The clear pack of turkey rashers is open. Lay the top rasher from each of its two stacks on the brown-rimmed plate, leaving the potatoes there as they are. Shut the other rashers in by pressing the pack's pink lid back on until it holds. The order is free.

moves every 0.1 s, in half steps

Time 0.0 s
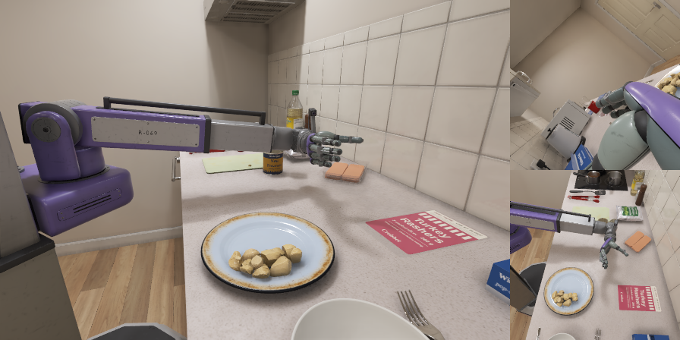C518 R553534400574491434433495426093t515490622i521603619m504605623r487605619l472601598e510540447

R500498500
R499494501
R497480500e500480500
R497462500e500462500
R499446499e500448500
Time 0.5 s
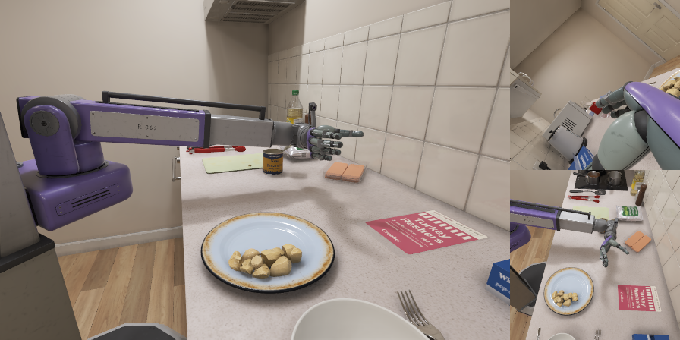C518 R553529399574491434433495426093t515490622i521603619m504605623r487605619l472601598e510536447

R500442500e500446500
R500446500e500450500
R499454501e500456500
R497466500e499466499
R497480500
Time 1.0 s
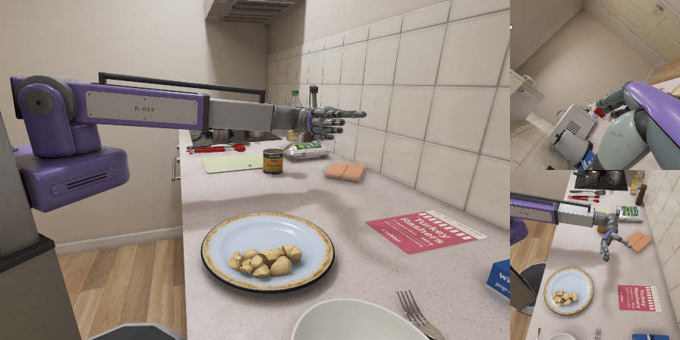C518 R553518400574491434433495426093t515490622i521603619m504605623r487605619l472601598e510525447

hold
hold
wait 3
Rr500499500
Ri501500500m501500500r500485503l500495503
Ri502500500r500456498l502473507
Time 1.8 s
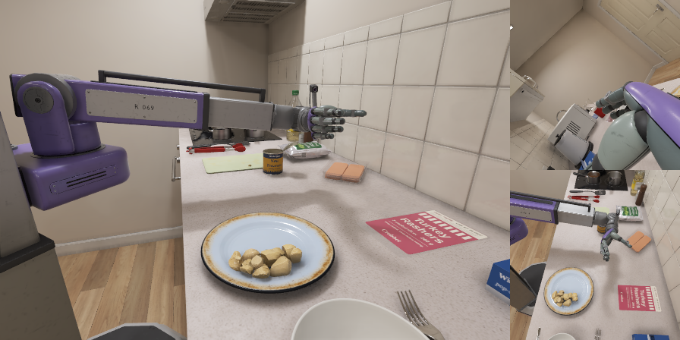C518 R553518400574491434433495426093t515490622i521603619m504605623r487601621l472600599e510524447

Ri502500500m502500500r503435474l506447497
Rr504446459l509442475
Rr503473467l507462470
Rr501495484l505484475
Rr500499496
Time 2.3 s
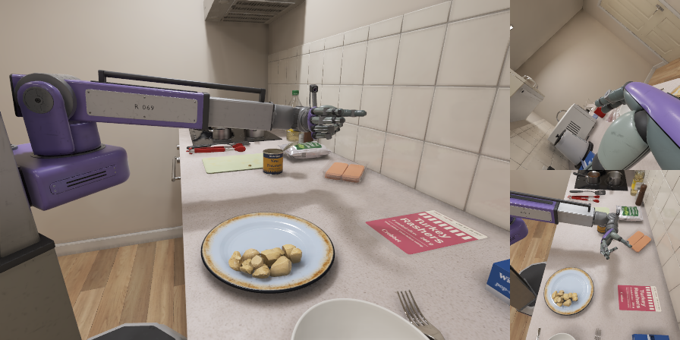C518 R553518400574491434433495426093t515490622i523603619m506605623r491533585l480535579e510524447

Rt500502500i500499500m500499500r500498494l502498494
R501500507496496504500t500505500i500496501m500495500
R502502514490490509500t500508500i500493502m500492500
R504504523482484516500t500510500i500491503m500490500
R507504529475480520500t500510500i500491503m500489500
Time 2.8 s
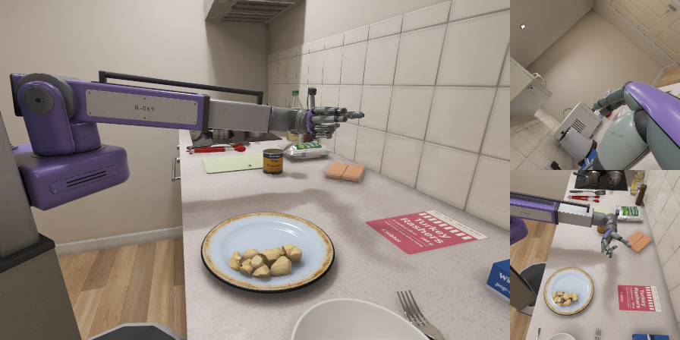C518 R554518402578492439438487423083t515498622i523596621m506597623r491531579l482532570e508526448

R509506537467474526500t500511500i500491502m500489500
R510508545463470530500t500511500i500491501m500489500
R511510552460468533500i500495500m500495500
R512512553460468533500t500499500i500496500m500496500
R514514555458468534500t500498500i500497500
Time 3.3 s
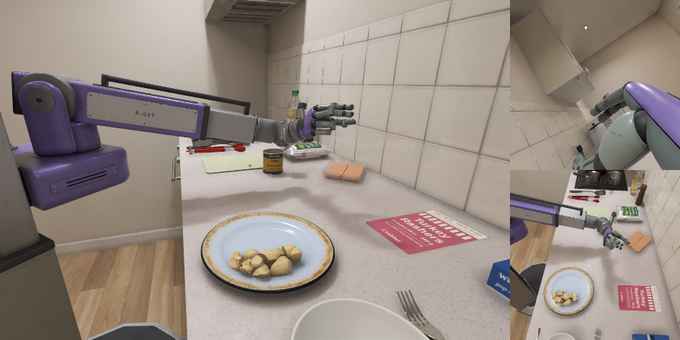C518 R557521413591496458462454420058t515512622i523585623m506584623r491531579l482532570e497534447

R515516556458468534500t499500500
R514518555458468534500t500502500i501500500
R514518555457468536500t500507499i500496500m500496499r500500498l501500500
R514520555457470536500t500501500i500499500m501500500r500500499l500500501
R515522553457470536500t500501500m500501500
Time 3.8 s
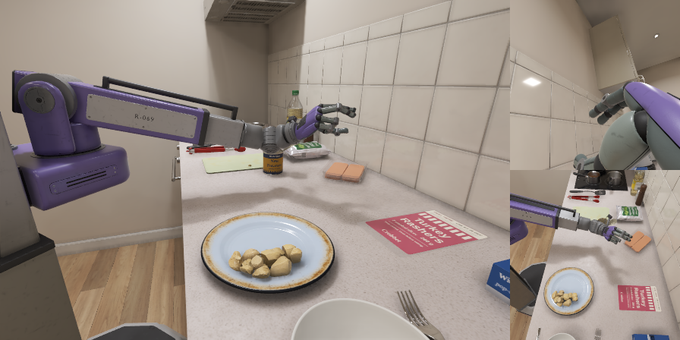C518 R561526429597516483503419441052t515514622i524581623m506581623r491531578l482532570e487536444

R515524551457470536500t500499500i500502500
R517524549457470536500
R517526546457470536500
R517526546460470536500
R518526548460468536500
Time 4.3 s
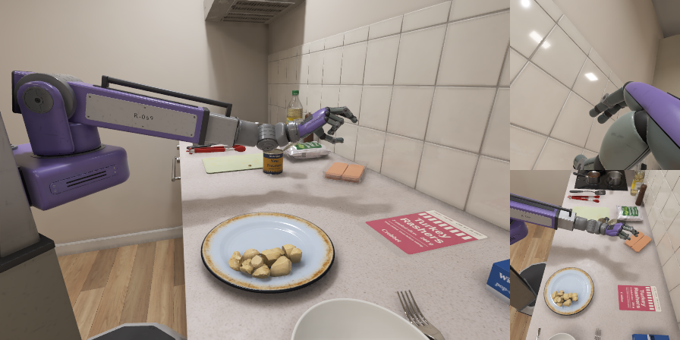C518 R565534441591541495539410479055t515513622i524583623m506583623r491531579l482532570e485533440

R521526551461466537500
R525528555469462538500
R527528564480458541500
R528526571490458543500
R528524577494456545500
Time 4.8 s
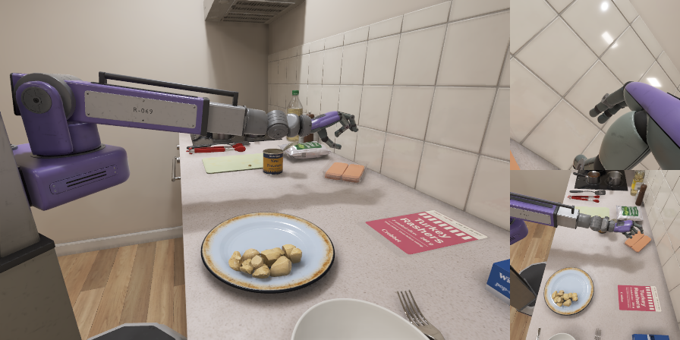C518 R571543456573568509566427516055t515513622i524583623m506583623r491531579l482532570e492525439

R525522579490456543500
R523518578481454538500
R523520568472454532500
R523522560467454526500
R522522555463454522500
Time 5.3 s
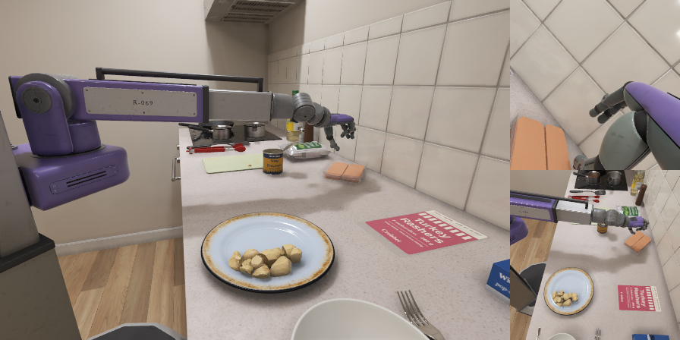C518 R576550474543589515572456553055t515513622i524583623m506583623r491531579l482532570e511516443

R522524552462454520500
R521522548465456520500
R519522542466460519500
R516520536471466518500
R512516532475470514500
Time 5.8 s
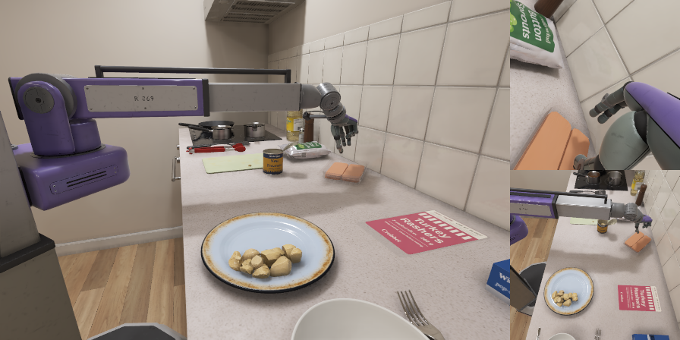C518 R580557485525597499552488585055t515513622i524583623m506583623r491531579l482532570e532510454

R510510523481478512500
R506506516485484508500
R502502509
R501500504499496501500
hold
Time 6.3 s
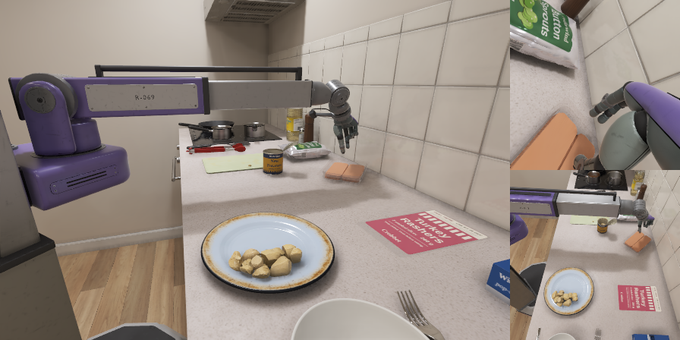C518 R582559488520598491541500591055t515513622i524583623m506583623r491531579l482532570e539509459

R499498499
hold
hold
hold
R497496500
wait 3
R494512500
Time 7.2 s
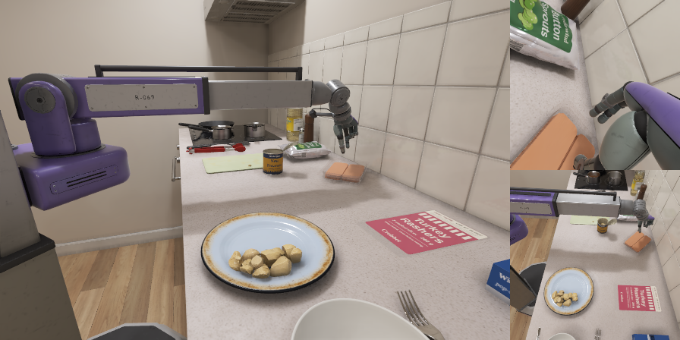C518 R582559489520598491541500591055t515513622i524583623m506583623r491531579l482532570e539509459

R490526501
R487536501
R490536501
R492530499
R494522500
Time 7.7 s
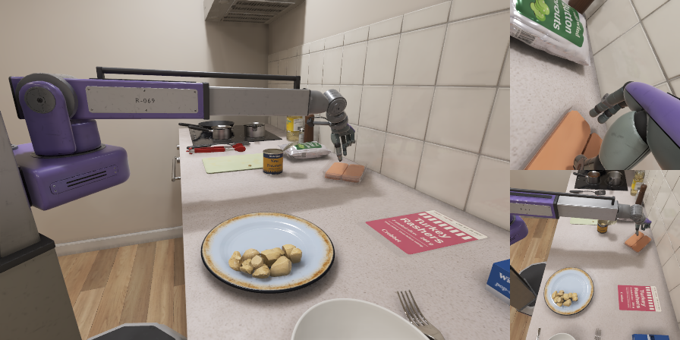C518 R580567489520598491541500591055t515513622i524583623m506583623r491531579l482532570e537516459

R497510500
hold
hold
hold
R496504498
R495508497
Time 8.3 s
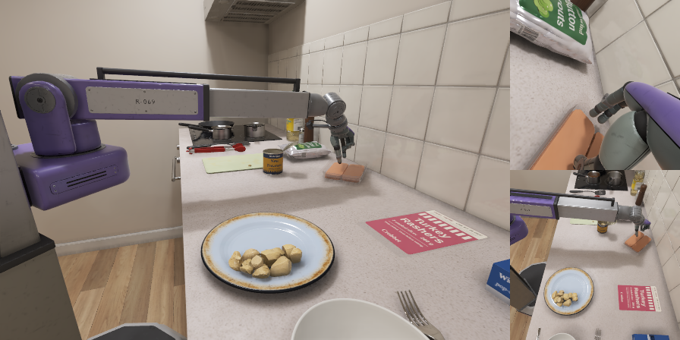C518 R580568489520598491541500591055t515513622i524583623m506583623r491531579l482532570e537517459

R495508497
hold
hold
hold
R497500500
R497504500
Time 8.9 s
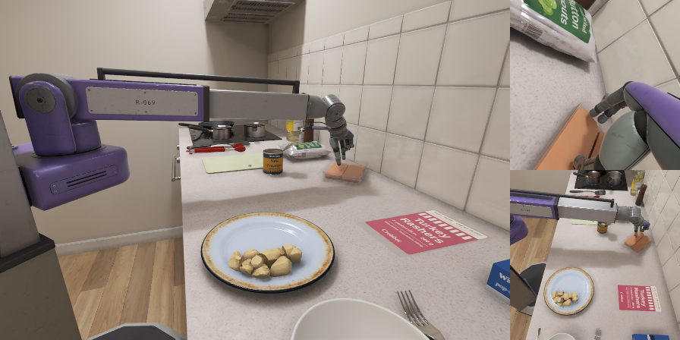C518 R579570488520598491541500591055t515513622i524583623m506583623r491531579l482532570e537518459

R497508500
R500510500
R500510500
R499510499
R497510500
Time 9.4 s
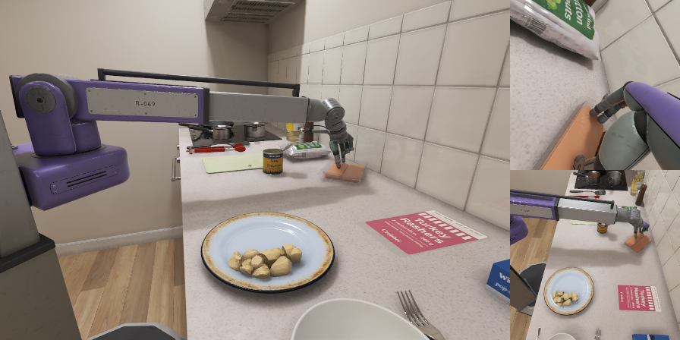C518 R579573488520598491541500591055t515513622i524583623m506583623r491531579l482532570e537521459

R499510499
R499512499
R499512499
R497514500i500499500
R500496500
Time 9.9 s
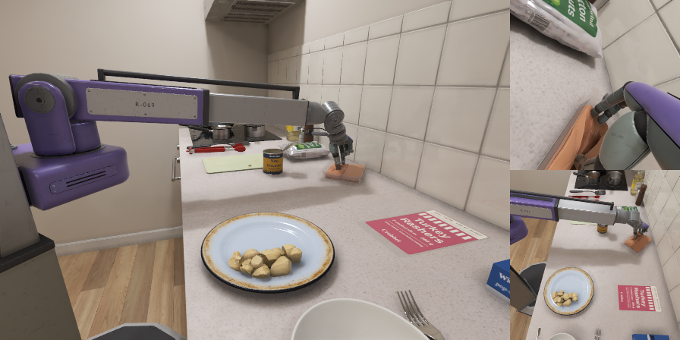C518 R579575488520598492541499591054t514513622i523583623m506582623r491531579l482532570e537523459

R500494500
Rt501499501
Ri501499500
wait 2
Rt500503500i500497500m500497500
Rt500505500i500495500m500495500
hold
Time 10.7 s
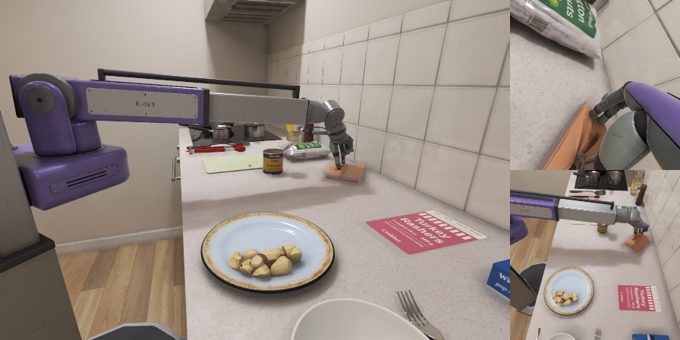C518 R579574488520598491541500591049t515515622i524579623m506579623r491531579l482532570e537522459

Ri500495500m500495500
Ri500495500m500495500
Rt500502499i500495500m500495500
Rt500503499i500494500m500495500
Rt500504500i500494500m500495500
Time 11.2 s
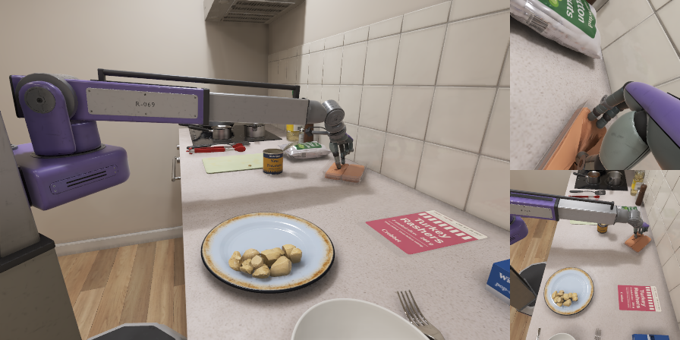C518 R579574488520598491541500591041t514517622i524574623m506573623r491531579l482532570e537522459

Ri500494500m500495500
Rt501505500i500493500m500495500
Rt501506500i499492500m500495500
Ri499492500m500494500
Rt500506500i500491499m500494500
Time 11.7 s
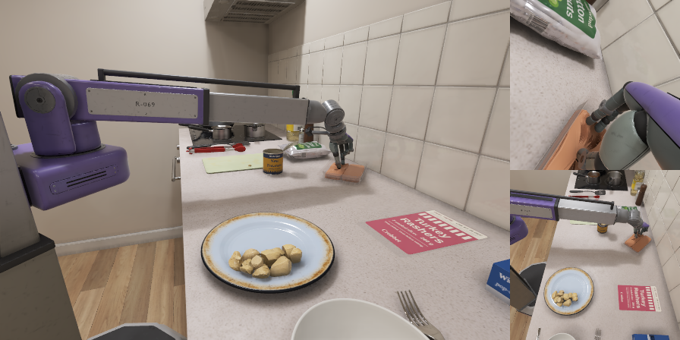C518 R579574489520598491541500591030t515521623i524566623m506566623r491531579l482532570e537522459

Rt500507500i500491499m500494500
Rm500494500
Rt501508499i500494499m500494499
Rt501508499i500495499m500493499
Rt501508499i500495499m500494499
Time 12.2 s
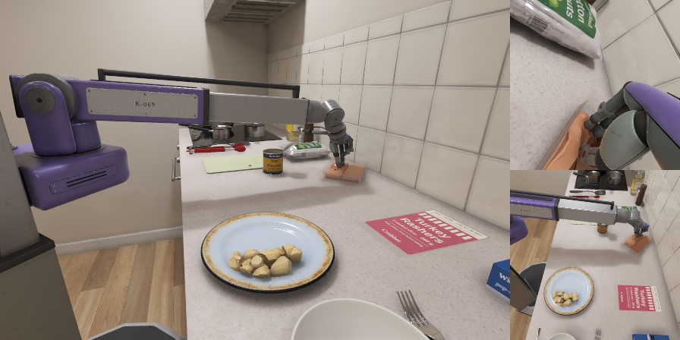C518 R579574489520598491541500591016t515527623i524559622m506557623r491531579l482532570e537522459

Rt500508500i499494499m500494500
Rt500508499i499494498m500495500
Rt501509499i499494499m500494500
Rt501504499m500493499
hold
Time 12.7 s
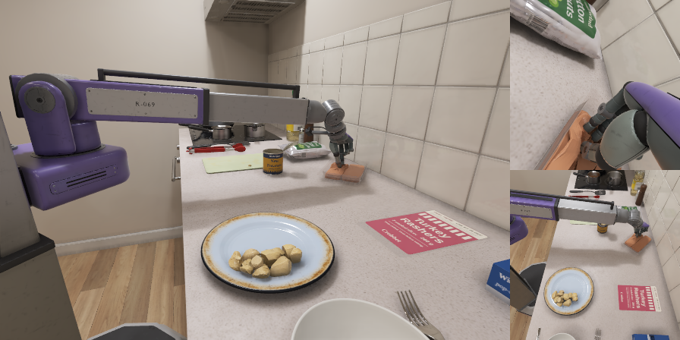C518 R579574488520598491541500591007t514530623i524553621m506551624r491531579l482532570e537522459

Ri500496499
Ri500496499
Rt501508498i500499500m500497499l501501500
Rt502515496i499497499m499493497r501499497l501500498
Rt502520493i498495498m499491495r501499496l502499496
Rt502519493i498494497m499491495r500499496
Ri498494498r500499496l502499496
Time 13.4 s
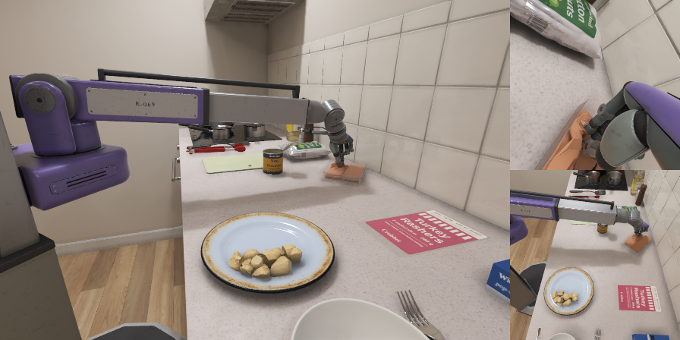C518 R579574488520598491541500591000t515536622i523549619m507548623r492531575l483531567e537522459

Rr500499496l501499496
Rr500499496l501499496
Rr500499496l501499496
Rr500499496l501500497
Rr500499496
Rr500499496l500501498
R497488500r500499496
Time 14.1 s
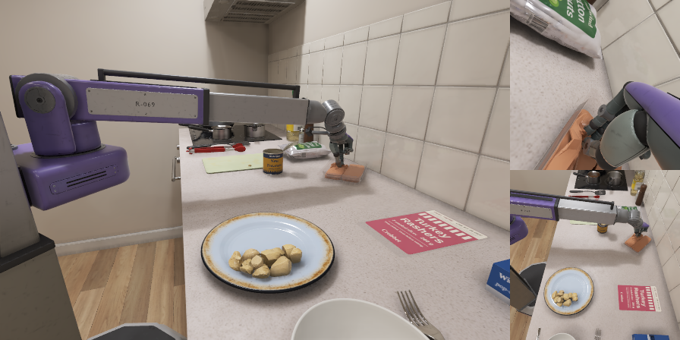C518 R579574488520598491541500591000t515536622i523549619m508548623r492528568l484530559e537522459

R497474500r500500496l500501499
R499454501l500501499
R500436500r500500497
R499416499r500500497
R499400499
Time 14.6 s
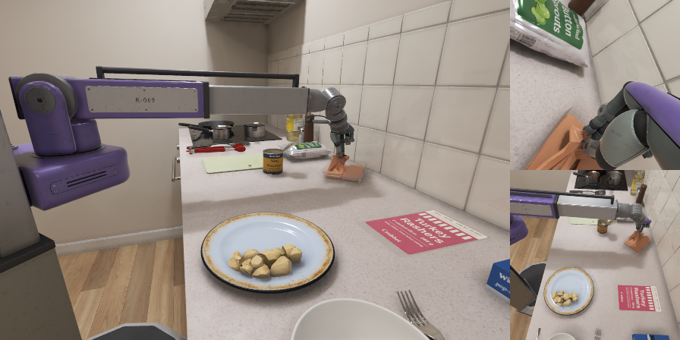C518 R579562488520598491541500591000t515536622i523549619m508548623r492528565l483531557e537512459

R493386493500502500500r500501498
R484380482500506503500
R461412449501516507500
R439456415502524514500
R425492393502530517500
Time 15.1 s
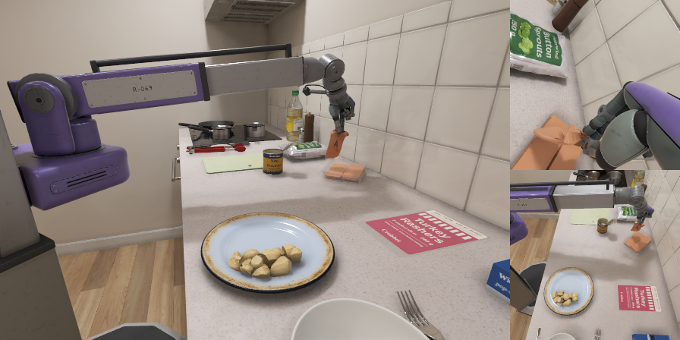C518 R572540480515598490549501587000t515536622i523549619m508548623r492529564l483531557e530492452

R419502387502532517500
R418504386502534517500
R418502386502534517500
R419502387502534517500
R419504387500532518500
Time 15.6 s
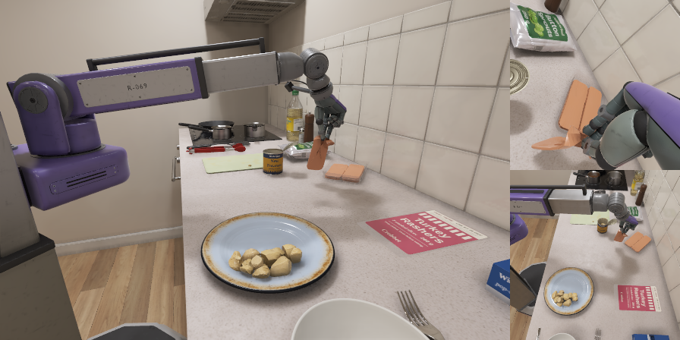C518 R553541452499600491571507570000t515536622i523549619m508548623r492529564l483531557e511492431

R419506387502534520500
R421506389500534518500
R419506387500534518500
R418504386500532518500
R418504386500532518500
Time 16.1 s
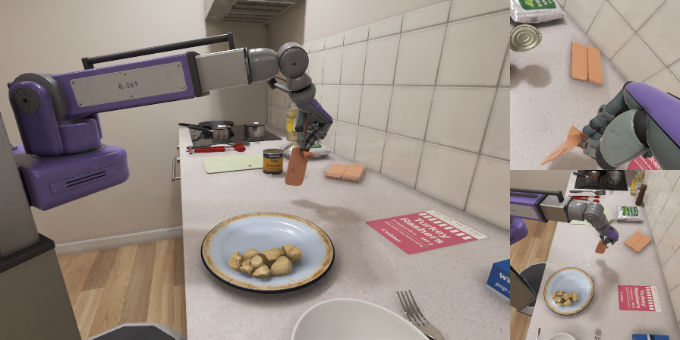C518 R533542425482598496586518548000t515536622i523549619m508548623r492529564l483531557e495491411

R418504386500534518500
R418504386500534518500
R418504386500534518500
R418506386502534520500
R419506387502534520500
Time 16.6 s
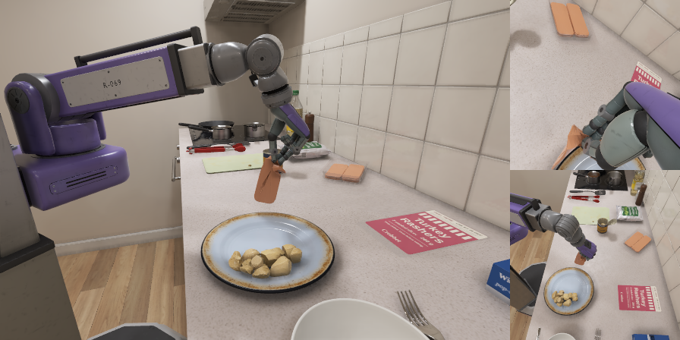C518 R512543397468595505593530523000t515536622i523549619m508548623r492529564l483531557e479491391

R423504395502530517500
R429504405500526516500
R441504418499524514500
R450504432499520514500
R461502447499516511500
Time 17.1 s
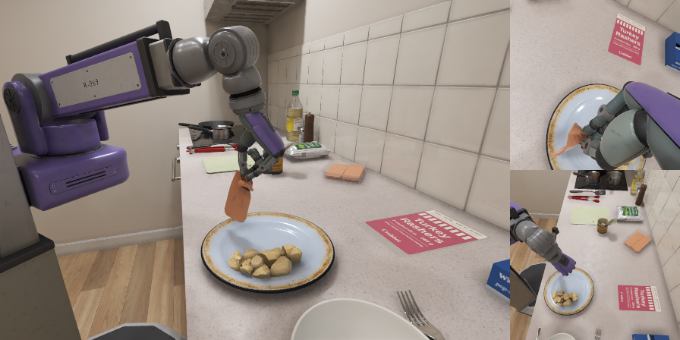C518 R496544375459590515591541502000t515536622i523549619m508548623r492529564l483531557e469492374

R471502461499512508500
R483500478
hold
hold
hold
